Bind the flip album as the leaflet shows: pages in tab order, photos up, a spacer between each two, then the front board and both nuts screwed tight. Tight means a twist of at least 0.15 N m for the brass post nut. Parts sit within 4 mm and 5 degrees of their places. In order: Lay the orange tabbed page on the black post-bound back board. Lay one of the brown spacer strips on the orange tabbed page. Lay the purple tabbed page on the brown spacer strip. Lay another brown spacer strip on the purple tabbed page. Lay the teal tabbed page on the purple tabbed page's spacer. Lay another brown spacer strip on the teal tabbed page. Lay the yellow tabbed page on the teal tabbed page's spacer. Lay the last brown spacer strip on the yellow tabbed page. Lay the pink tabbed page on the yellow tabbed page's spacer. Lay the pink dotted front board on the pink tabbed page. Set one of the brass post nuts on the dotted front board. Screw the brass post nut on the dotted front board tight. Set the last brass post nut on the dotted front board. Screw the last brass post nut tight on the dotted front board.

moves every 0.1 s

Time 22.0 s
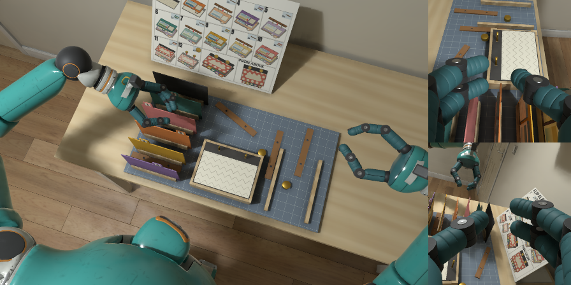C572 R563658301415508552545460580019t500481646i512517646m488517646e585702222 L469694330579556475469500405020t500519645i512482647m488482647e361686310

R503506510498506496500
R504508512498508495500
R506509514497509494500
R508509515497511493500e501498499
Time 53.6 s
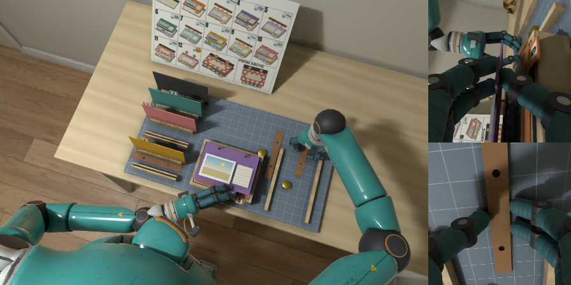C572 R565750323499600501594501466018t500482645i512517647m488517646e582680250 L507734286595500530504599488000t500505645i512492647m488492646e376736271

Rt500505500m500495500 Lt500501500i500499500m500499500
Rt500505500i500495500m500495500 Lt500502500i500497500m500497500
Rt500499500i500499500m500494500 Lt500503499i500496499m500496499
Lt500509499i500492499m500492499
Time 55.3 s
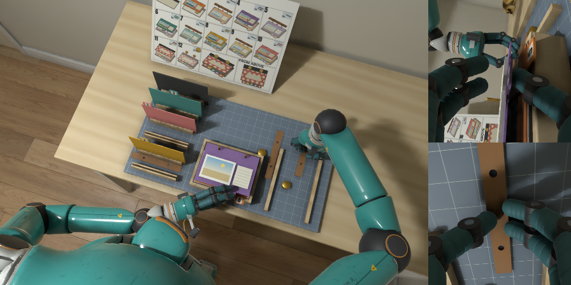C572 R565750323500600501594501466005t500489644i512511645m488512647e582680250 L507735285595500530504599488020t500519645i512482646m488482647e376737269

L498509492
L497508492
L497505491
L497502491
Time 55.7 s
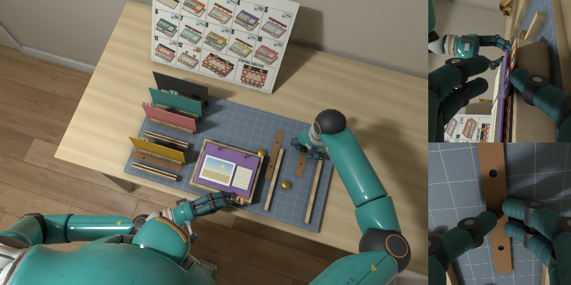C572 R565750323500600501594501466005t500489644i512511645m488512647e582680250 L506738282595500530504599488020t500519645i512482646m488482647e375739262

L497500492
L498493494498500501500
L500483498494500502500
L501473504489500504500e506485549
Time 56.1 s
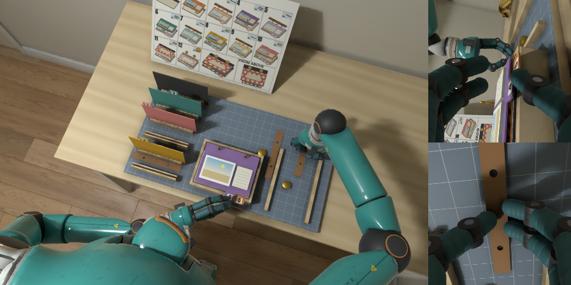C572 R565750323499600501594501466004t500489644i512510645m488510646e582680250 L505735279595502530503599484020t500519645i512482646m488482647e374737266

Rm500496499 L501467511485499505500e511480556
R499499500 L499466518483497506500e513477552
R499494500 L497469525483496506500e512476545
R500484500 L495473530483494505500e510476538
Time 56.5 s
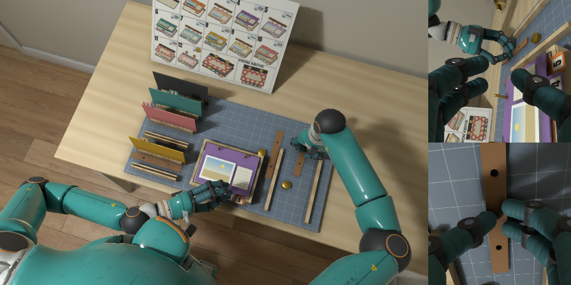C572 R564749323499600501594501466004t500488644i512510645m488509646e582679250 L504722286594518531495592461020t500519645i512482646m488482647e379728288

R500474500 L493476534483493505500
R500466501500501500500 L491477534482492505500
R498464500500502500500 L489480532482492504500
R495465500500504500500 L487481531482494504500
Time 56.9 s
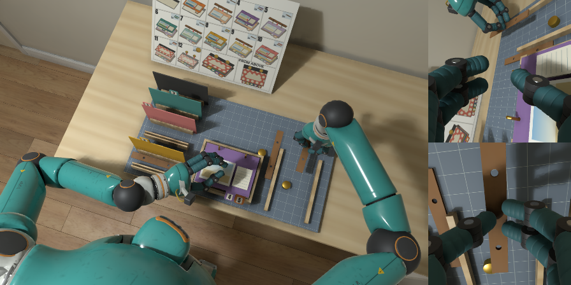C572 R564738323500600501594501465004t500488644i512510645m488509646e584673250 L501713299589531534494580441020t500519645i512482646m488482647e381717301

R492471500500507500500 L483483532482495504500
R487481500499511500500 L480486536481497504500
R483490500499515500500 L479489539481499504500e471454518
R480496500500517500500 L478489542481500504500
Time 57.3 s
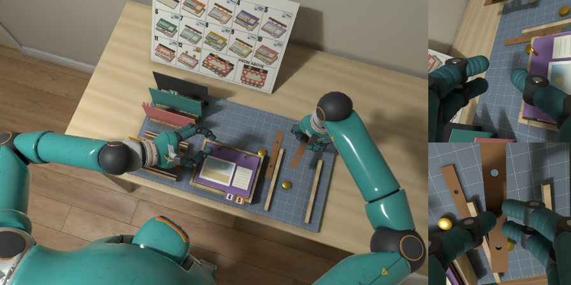C572 R560727323500600501589500454004t500488644i512510645m488509646e584670252 L494707313585545528493561421020t500519645i512482646m488482647e372701310

R479500500500518500500 L477490544480501503500
R479501499500519500500 L476493544480502503500
R478501499500519500500 L473497544481503504500
R478501500500519501500 L471502543482505504500
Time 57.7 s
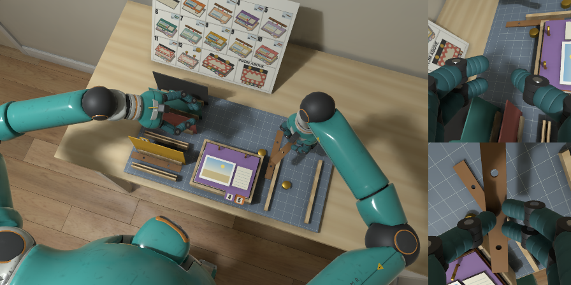C572 R550727322500600501570500429004t500488644i512510645m488509646e582671254 L482704335581558510488533406020t500519645i512482646m488482647e362683312

R478501500500519501500 L469508541482508504500
R479501499500520500500 L469512538483510504500
R478501500500520500500 L471512536485510503500
R478501500499519500500 L477510529488508502500
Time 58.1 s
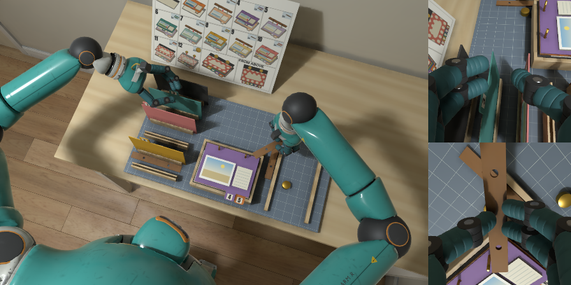C572 R540727322500600501546501411004t500488644i512510645m488509646e579672258 L469708352577562485475508404020t500519645i512482646m488482647e366683314

R478501499499519500500 L484507519492505502500
R479501499500519500500 L491504510496503502500
R479501499500519500500
R478501499500520500500
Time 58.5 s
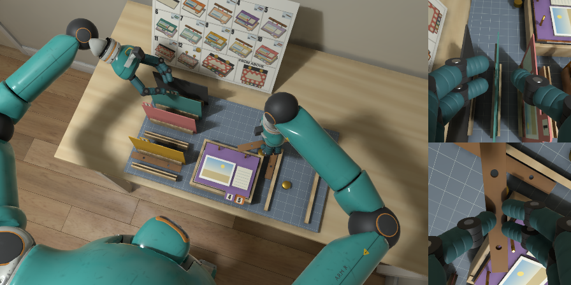C572 R531727322500600500519500402004t500488644i512510645m488509646e575674262 L464710357575562476469500405020t500519645i512482646m488482647e370683316

R478501499500520500500
R478501499500519500500
R478500500500519500500
R479500500500518500500
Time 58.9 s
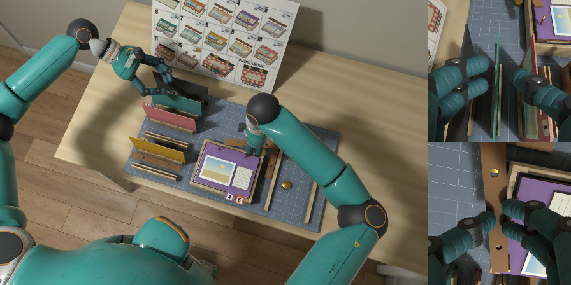C572 R522728322500600500490500400004t500488644i512510645m488509646e571676266 L464710357575562476469500405020t500519645i512482646m488482647e370683316

R482501500500516500500
R486501499500513500500
R491500499500509500500
R495500500
